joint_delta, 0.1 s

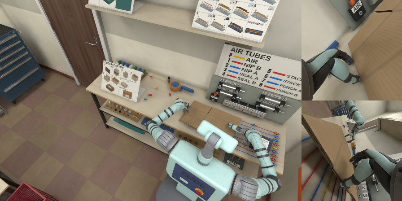R joints 46 42 -32 102 91 -58 -35, 545 -66 87, 45 27 -85, 3 95 31, 59, tips 11 -1 104, 18 70 106, 3 71 105. L joints 27 48 -10 101 60 -82 53, 556 338 14, 5 -8 -100, -100 -7 -4, 44, tips 8 -11 105, 16 -68 105, 3 -68 105. Torso joints 217. Base. Camera -382 -13 1323, 50 40 -77, 59 -81 -4

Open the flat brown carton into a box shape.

R556520493522512463579486t504521500i500500500m500500500 L486486516500525544488501t510501500i502500500m500500501 B500500500
